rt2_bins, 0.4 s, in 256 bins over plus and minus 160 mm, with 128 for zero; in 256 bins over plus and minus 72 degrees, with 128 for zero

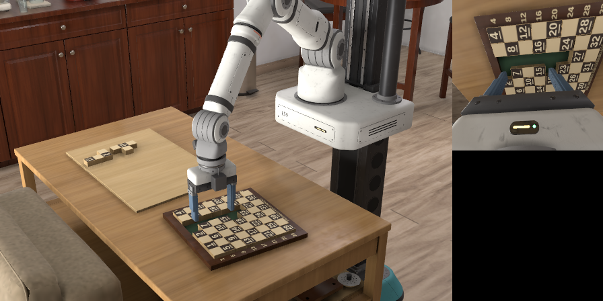R 638 214 53, 0 0 -100, -99 14 0, 89. Base. Camera 1389 1277 835, -54 -72 -43, -80 60 -2

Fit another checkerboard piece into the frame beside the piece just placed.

0 136 59 135 128 128 130 39 128 128 128
